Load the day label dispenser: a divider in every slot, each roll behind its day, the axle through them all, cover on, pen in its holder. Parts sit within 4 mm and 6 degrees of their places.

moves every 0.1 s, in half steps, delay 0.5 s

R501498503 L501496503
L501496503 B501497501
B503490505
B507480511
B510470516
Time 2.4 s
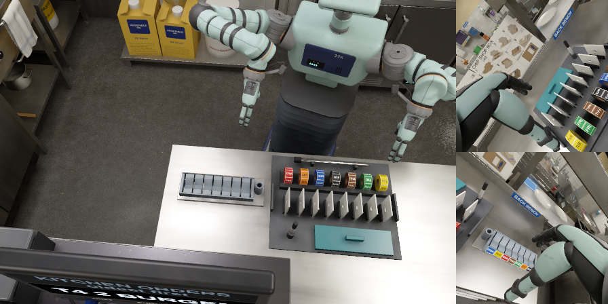C560 R517739426500600500464500407081t513490603i518589604m503590605e477711504 L624735395500600500536500593081t513510603i518411604m503410605e698722434

R485500503 B513461520
B516453524
B518447528
B520442531
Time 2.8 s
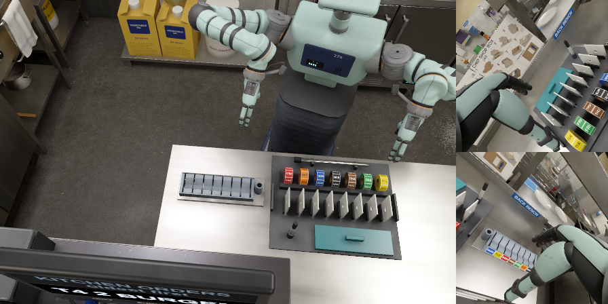C560 R516739426500600500465500406081t513490603i518589604m503590605e475711503 L624735395499600500534500594081t513510603i518411604m503410605e697722435

B521439532
B522438532
B522438532
B521441531
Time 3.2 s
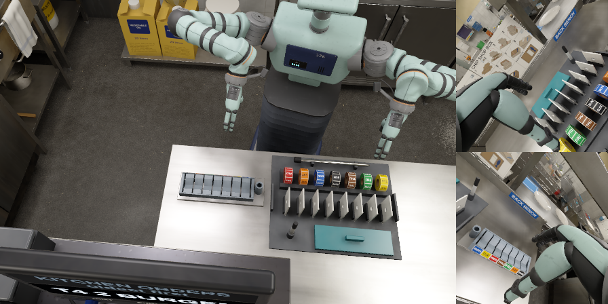C560 R502739421500600500472500404081t513490603i518589604m503590605e459711497 L611735397500600500528500596081t513510603i518411604m503410605e684722440

B519445529
B517450526
B514456523
B512465519
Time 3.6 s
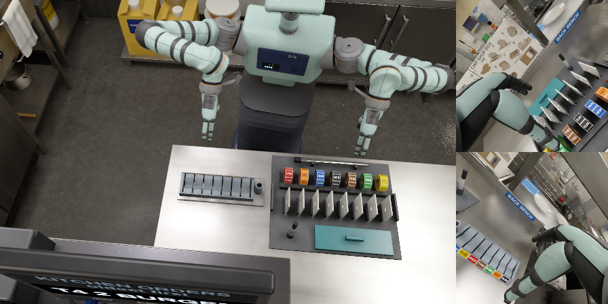C560 R484739412500600500481500402081t513490603i518589604m503590605e435711483 L596735399500600500518500598081t513510603i518411604m503410605e664722450

B509474514
B505483508
hold
hold
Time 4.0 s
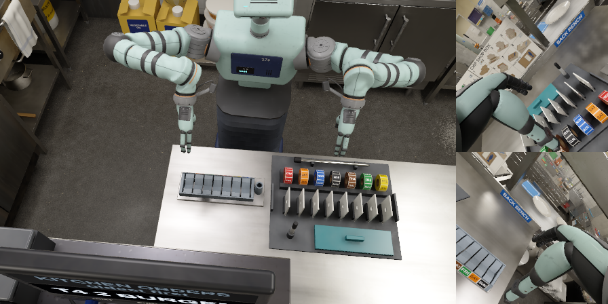C560 R469739402500600500490500401081t513490603i518589604m503590605e413711468 L581735399500600500510500600081t513510603i518411604m503410605e645722456

hold
hold
hold
hold
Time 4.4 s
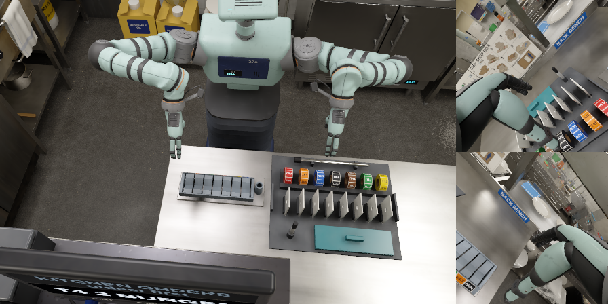C560 R462739398500600500494500400081t513490603i518589604m503590605e403711461 L574735399500600500506500600081t513510603i518411604m503410605e635722459

hold
hold
hold
hold
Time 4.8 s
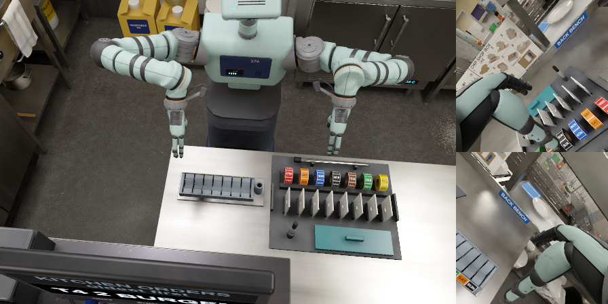C560 R464739398500600500493500400081t513490603i518589604m503590605e403711461 L576735400500600500506500600081t513510603i518411604m503410605e635722459

hold
hold
Li501500500m501500500
Li502500500
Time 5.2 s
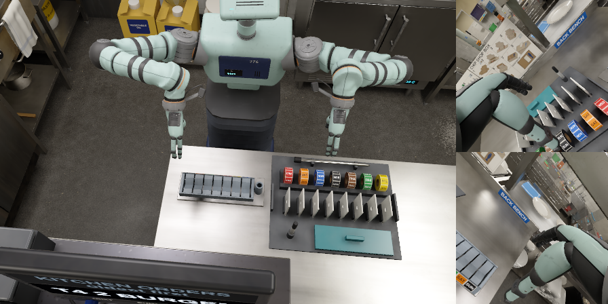C560 R463739398500600500493500400081t513490603i518589604m503590605e403711461 L575735399500600500506500600081t513510603i518411604m503410605e635722458

Lm502500500
hold
hold
hold
hold
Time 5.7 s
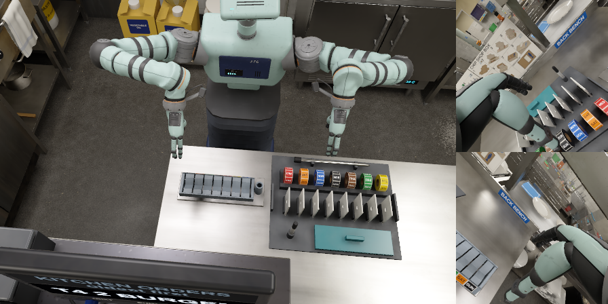C560 R463739398500600500493500400081t513490603i518589604m503590605e403711461 L575735399500600500506500600081t513510603i518411604m504410605e635722458

R482486517500506500500 L493508496496510498500t500498501i500505501m500503500
R463472535500514500500 L487520491494522494500t500492501i500511501m500508500
R450462548500520500500 L482526488490530493500t500488501i500514501m500512500
R440458557500524500500 L478530486489534492500t500489501i500512500m500512500
R438456558500524500500 L478532486490536490500t500491500i500511500m500512500
R438456558502524501500 L479532484490536490500t500495499i500511500m500512500
R439456556502524501500 L479534484489534492500t500497498i500511500m500512500
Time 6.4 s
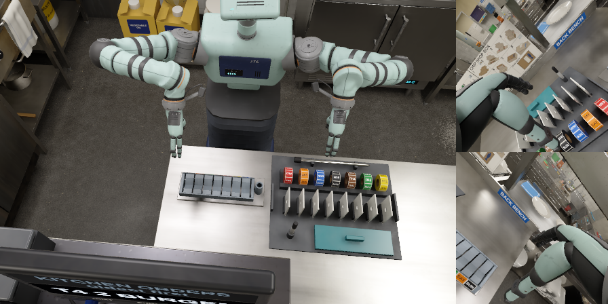C560 R462738399500600500491500400081t513490603i518589604m503590605e402710462 L575736399500600499509501600081t513510603i520412605m506411605e635723458

R441456555502524501500 L482534483489534492500t500492499i500512500m500512500
R450462548502520501500 L482532483489536492500t500489500i500506500m500512500
R462472537499514502500 L481532485489536492500t500488500i500506500m500505500
R480484521499508502500 L481532485489534492500t500489500m500505500
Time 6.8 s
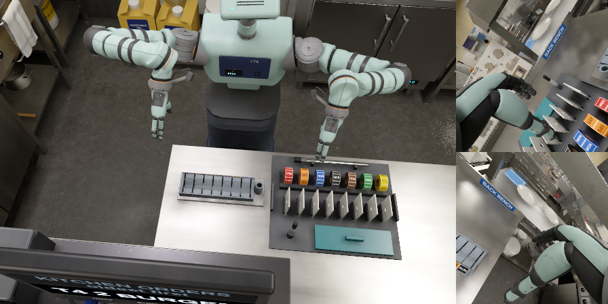C560 R450730410501600500475500403081t513490603i518589604m503590605e396708474 L571743395506599491534506594057t513497606i520429606m506426605e635729456

R494494508502504501500 L480532483489534492500t500495500i500502500m500501500
L480534483490534490500t500492498i500506498m500507498
L482534483490536490500t500499500i500501500m500502500
L483532484490536493500t500498500i500502500m500501500e485548485
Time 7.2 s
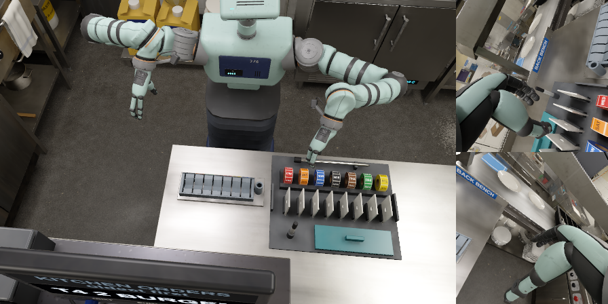C560 R437721421501600500459500409081t513490603i518589604m503590605e392707485 L567751390509598481559510580035t513489604i520442606m506441605e635737453

L482532486489534492500t501488497i499505498m499505498
L481532485489534492500t500499500i500499500m500499500
L481532485489536492500t500501501
L482534483490536490500
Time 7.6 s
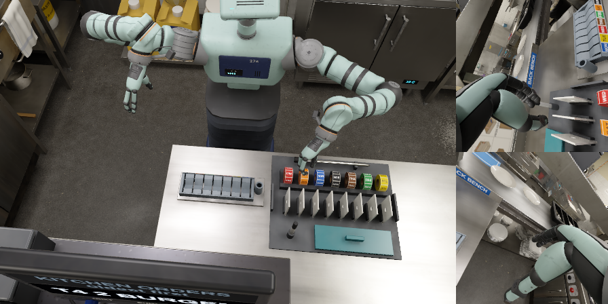C560 R434719424500600500455500411081t513490603i518589604m503590605e391707487 L562759386510595470578511561020t513479604i520446605m506445605e633746450

L482532483490534490500
L482532483489534492500
L482532483489534492500
L484526487490530493500
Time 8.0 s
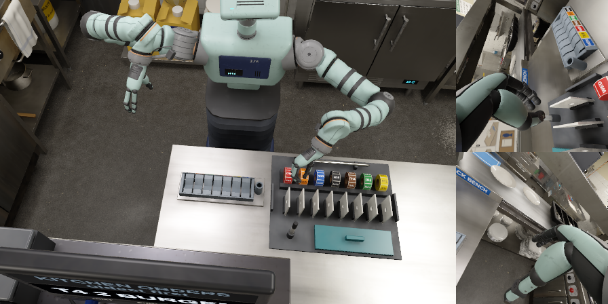C560 R434719424500600500455500410081t513490603i518589604m503590605e392707487 L558766382506592461592509537009t513472603i519450604m505449604e630755447

L489520492492524494500
L493510496495514497500
hold
hold
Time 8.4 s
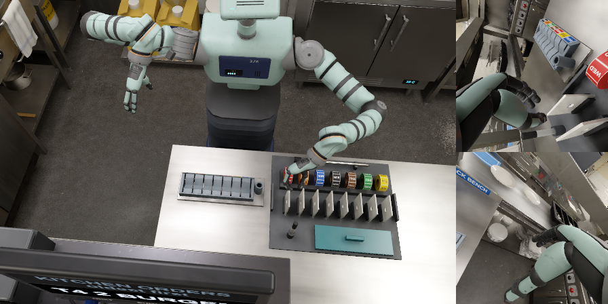C560 R434719424500600500455500410081t513490603i518589604m503590605e391707487 L554773378502589454599505514017t513476605i520446605m505446605e625763444

hold
hold
R501496503
R500494504 L503494504
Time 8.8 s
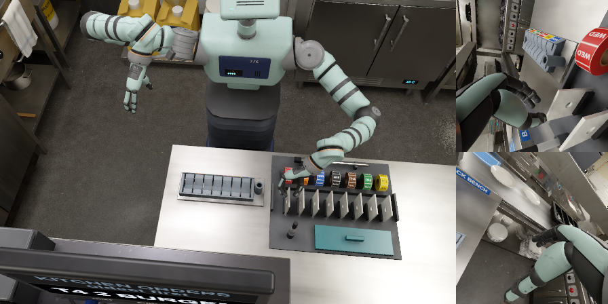C560 R434719424500600500455500410081t513490603i518589604m503590605e392707487 L551779374496585448600500492017t513476605i520446605m505446605e622767442

hold
hold
R501496503
hold
L499500502
